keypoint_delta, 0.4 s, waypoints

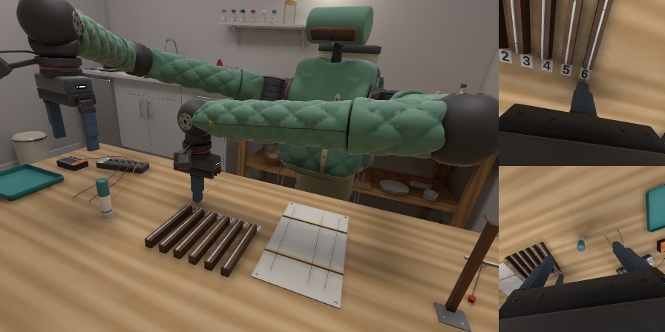R -341 181 512, 0 100 0, -86 0 51, 110. L -113 356 605, 0 100 0, -93 0 37, 0. Camera 382, 3 39 92, 100 -7 0

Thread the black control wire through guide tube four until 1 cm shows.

R500500500500500500500499500 L521501543499500500499500500
